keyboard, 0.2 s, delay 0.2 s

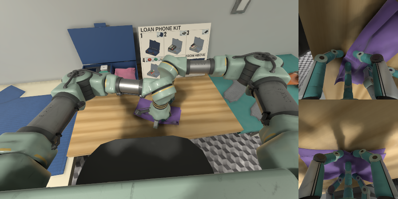R 73 527 357, -3 100 -6, 68 -3 -74, 30, tips 0 -22 146, 19 12 146, -21 12 147. L 44 528 264, 1 100 2, -67 -1 74, 30, tips 0 22 146, 20 -11 147, -20 -12 146. Base. Head -4 53. Camera 543, 0 80 60, 100 0 0

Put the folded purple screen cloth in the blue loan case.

R> x14 thumb 0 2 0 index -2 -1 0 middle 2 -1 0 L> d1 f1 w1 x15 thumb 0 -3 0 index -3 2 0 middle 1 1 0
